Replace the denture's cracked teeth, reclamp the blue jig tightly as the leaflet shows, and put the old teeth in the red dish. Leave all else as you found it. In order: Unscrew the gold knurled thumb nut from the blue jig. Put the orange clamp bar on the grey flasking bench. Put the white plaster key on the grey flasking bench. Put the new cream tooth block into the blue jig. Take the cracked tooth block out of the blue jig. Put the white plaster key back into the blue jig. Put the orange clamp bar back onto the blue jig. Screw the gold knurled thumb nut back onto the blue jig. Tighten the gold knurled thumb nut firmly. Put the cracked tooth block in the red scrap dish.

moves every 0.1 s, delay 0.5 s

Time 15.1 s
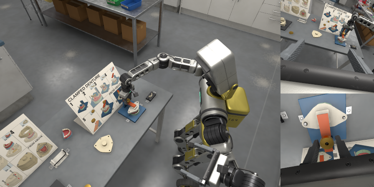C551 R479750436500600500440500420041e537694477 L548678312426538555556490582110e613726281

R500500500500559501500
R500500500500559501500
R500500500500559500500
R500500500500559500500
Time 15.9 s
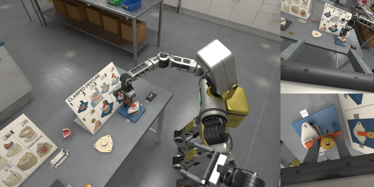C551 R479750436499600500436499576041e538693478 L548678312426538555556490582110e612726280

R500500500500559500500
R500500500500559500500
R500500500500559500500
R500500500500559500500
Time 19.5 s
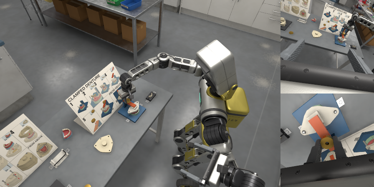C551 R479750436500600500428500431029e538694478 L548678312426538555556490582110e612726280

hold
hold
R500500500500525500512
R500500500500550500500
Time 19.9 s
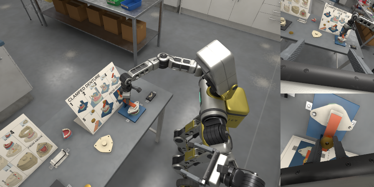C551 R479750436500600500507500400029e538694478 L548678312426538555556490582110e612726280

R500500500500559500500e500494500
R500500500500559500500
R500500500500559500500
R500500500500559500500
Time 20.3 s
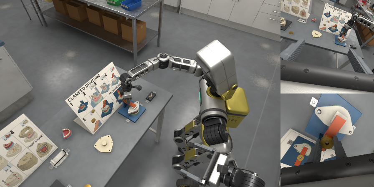C551 R479750436500600500518500402029e537694477 L548678312426538555556490582110e612726280

R500500501500559500500
R500500500500559500500
R500500500500559500500
R500500500500559500500
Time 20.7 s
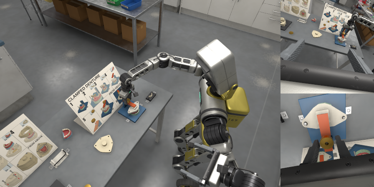C551 R479750436500600500440500420041e537693477 L548678312426538555556490582110e613726280

R500500500500559500500
R500500500500559500500
R500500500500559500500
R500500500500559500500
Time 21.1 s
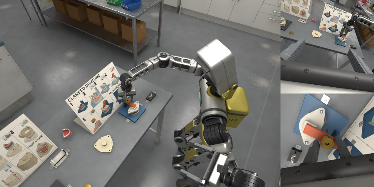C551 R479750436500600500400500497041e537693477 L548678312426538555556490582110e613726280

R500500500500559500500
R500500500500559500500
R500500501500559500500
R500500501500559500500
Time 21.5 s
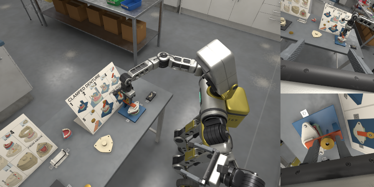C551 R479750436500600500435500576041e537692477 L548678312426538555556490582110e613726280

R500499500500559500500
R500499499500559500500
R500500500500559500500
R500501500500559500500
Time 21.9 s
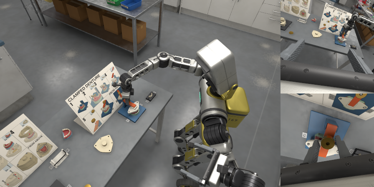C551 R479750436500600500519500598041e538692477 L548678312426538555556490582110e613726280

R500500500500559500500
R500500500500555500460
R500500500500534500500
R500500500500512500500
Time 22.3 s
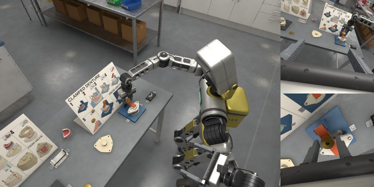C551 R479750436500600500589500546041e538692478 L548678312426538555556490582110e613726280

hold
R500500500500496500500
R500500500500475500500
R500500500500453500500
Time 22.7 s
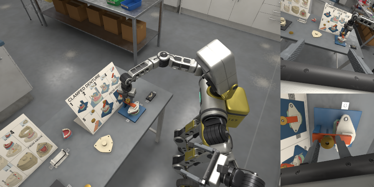C551 R479750436500600500592500461031e538691478 L548678312426538555556490582110e613726280

R500500500500443500500
R500500500500441500500
R500500500500441500500
R500500500501441500500
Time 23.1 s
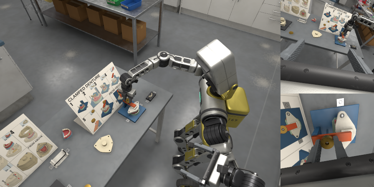C551 R479750436500600500589500454031e538691478 L548678312426538555556490582110e613726280

R500500500501441500500
R500500500500440500500
R500500500500440500500
R499500500501441500500
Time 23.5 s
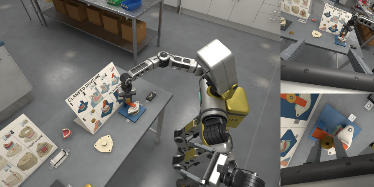C551 R479750436500600500595500531031e538692478 L548678312426538555556490582110e613726280

R499500499501441500500
R499500499500441500500
R499500499500441500500
R500500499500441500500
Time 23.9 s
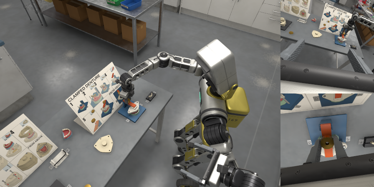C551 R479750436500600500535500594031e538692478 L548678312426538555556490582110e613726280

R500500499500441500500
R500500499500441500500
R500500499500440500500
R500500499500440500500
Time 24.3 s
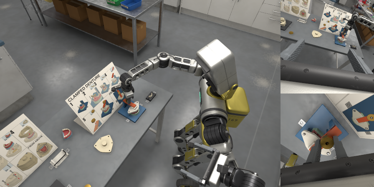C551 R479749436500600500449500586031e538693478 L548678312426538555556490582110e613726280

R500500499500441500500
R500500499500441500500
R500500499500441500500
R500500499500441500500
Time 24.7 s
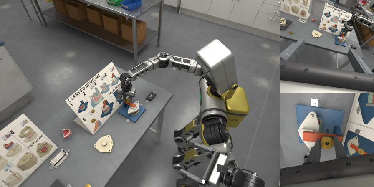C551 R479749436500600500401500514031e538693478 L548678312426538555556490582110e613726280

R500500499500441500500
R500500499500445500500
R500500499500465500500
hold
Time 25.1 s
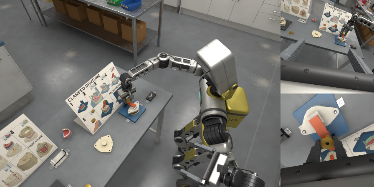C551 R479749436500600500428500431031e538694478 L548678312426538555556490582110e613726280

hold
hold
R500500499500525500510
R500500499500550500500
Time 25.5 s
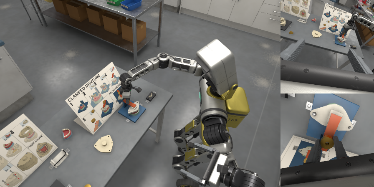C551 R479749436500600500507500400031e537694477 L548678312426538555556490582110e613726280

R500500500500559500500
R500500501500559500500e501495501
R500500501500559500500
R500500501500559501500
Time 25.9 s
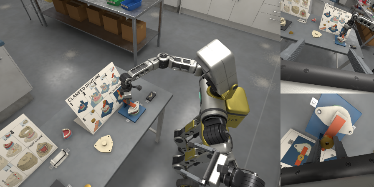C551 R479749436500600500517500402031e537694477 L548678312426538555556490582110e613726280

R500500500500559500500
R500500500500559500500
R500500500500559500500
R500500500500559500500
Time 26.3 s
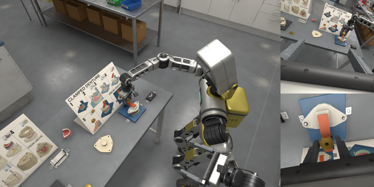C551 R479749436500600500440500420041e537693477 L548678312426538555556490582110e613726280

R500500500500559500500
R500500500500559500500
R500500500500559500500
R500500500500559500500
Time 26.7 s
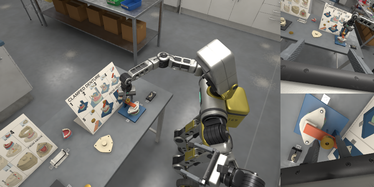C551 R479749436500600500400500497041e537693477 L548678312426538555556490582110e613726280

R500500500500559500500
R500500500500559500500
R500500500501559500500
R500500500501559500500
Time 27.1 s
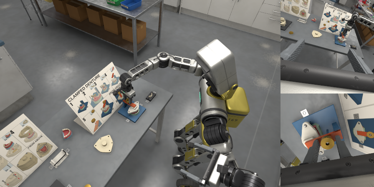C551 R479749436500600500435500576041e537692477 L548678312426538555556490582110e613726280

R500500500500559500500
R500500500500559501500
R500500500500559500500
R500499500500559500500
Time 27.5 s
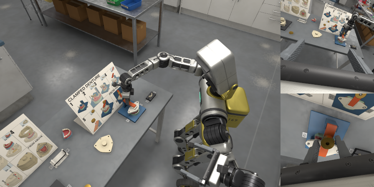C551 R479749436500600500519500598041e538692477 L548678312426538555556490582110e613726280

R500500500500559500500
R500500500500555500460
R500500500500534500500
R500500500500512500500
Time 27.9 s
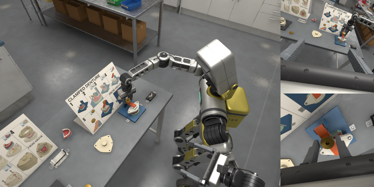C551 R479750436500600500589500546041e538692477 L548678312426538555556490582110e613726280

hold
R500500500500496500500
R500500500500475500500
R500500500500452500500
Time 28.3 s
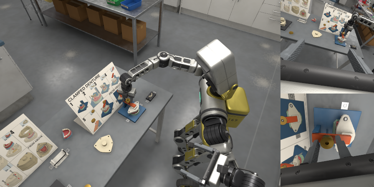C551 R479749436500600500592500461036e538691477 L548678312426538555556490582110e613726280

R500500500500443500500
R500500500500441500500
R500500500500441500500
R500500500500441500500
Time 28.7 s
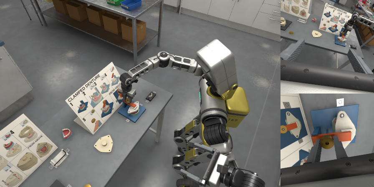C551 R479749436500600500589500454030e538691477 L548678312426538555556490582110e613726280

R500500500500441500500
R499500500500441500500
R499500500500441500500
R499500500500441500500
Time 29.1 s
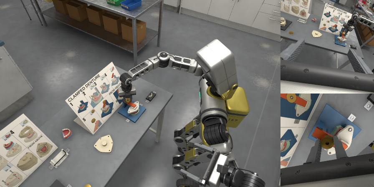C551 R479749436500600500595500531030e538692478 L548678312426538555556490582110e613726280

R499500500500441500500
R499500499500441500500
R499500499500441500500
R499500499500440500500
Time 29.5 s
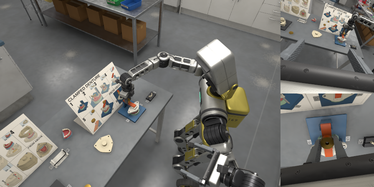C551 R479749436500600500535500594030e538693478 L548678312426538555556490582110e613726280

R499500499500440500500
R499500499500441500500
R500500499500441500500
R500500499500441500500
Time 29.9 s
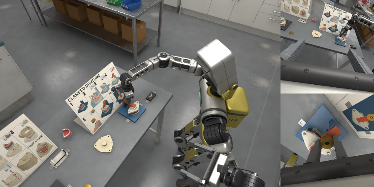C551 R479749436500600500449500586030e538693478 L548678312426538555556490582110e613726280

R500500499500441500500
R500500499500441500500
R500500499500440500500
R500500499500440500500
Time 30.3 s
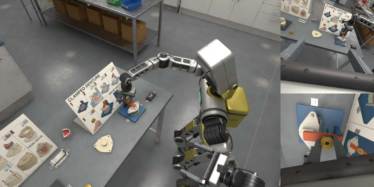C551 R479749436500600500401500513030e537693477 L548678312426538555556490582110e613726280

R500500499500441500500
R500500499500445500500
R500500499500466499500
R500500499500488500500
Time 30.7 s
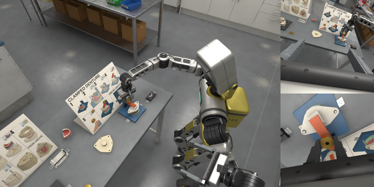C551 R479749436500600501428500431030e538694478 L548678312426538555556490582110e613726280

R500500499500498500500
hold
hold
R500500500500525500510
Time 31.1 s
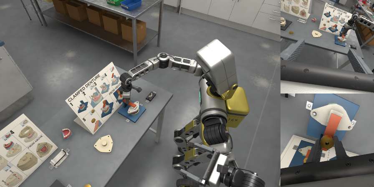C551 R479749436500600500507500400030e538694478 L548678312426538555556490582110e613726280

R500500500500550500500
R500500499500559500500
R500500500500559500500e500497500
R500500501500559500500
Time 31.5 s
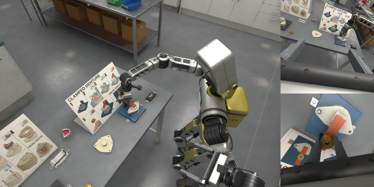C551 R479749436500600500518500402030e537694477 L548678312426538555556490582110e613726280

R500500501500559500500
R500501500500559500500
R500500500500559501500
R500499500500559501500
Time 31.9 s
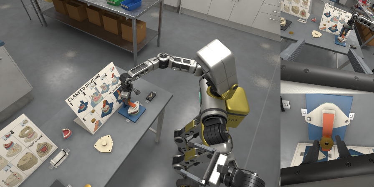C551 R479749435500600500460500408040e537694477 L548678312426538555556490582110e613726280

R500499500500559500500
R500500500500559500500
R500500500500559500500e501495500
R500500500500559500500
